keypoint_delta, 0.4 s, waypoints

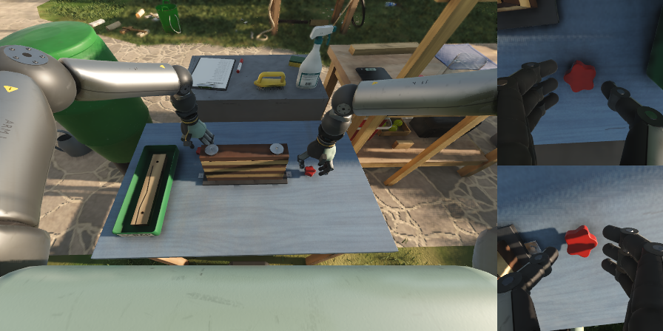R 248 601 397, -1 100 0, 99 1 -15, 54, tips 0 -36 145, 23 35 147, 0 35 147, -23 34 146. L -207 601 499, 0 100 0, -99 0 15, 53, tips 0 35 145, 23 -35 147, 0 -35 147, -23 -35 147. Base. Head 0 56. Camera 656, 0 83 56, 100 0 0

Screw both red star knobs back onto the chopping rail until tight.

R502526500508499498494499500t500504500i500496500m500495500r500496500 L501525500507499499494499500t500496500i500504500m500504500r500504500 B500500500
